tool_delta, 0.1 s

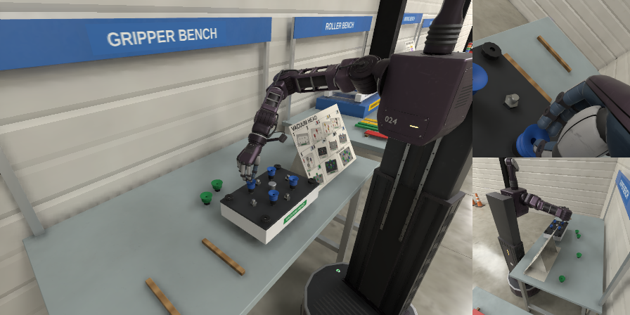R 38 464 721, 0 100 0, -62 0 -78, 10, tips 13 28 104, 20 50 105, 5 51 105, -8 34 55, -18 33 50. Base. Camera 635, -1 47 88, 100 3 0

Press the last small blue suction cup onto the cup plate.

R500500505500500500502t500499501i500502501m500501501r500500501l501500500 B500500500
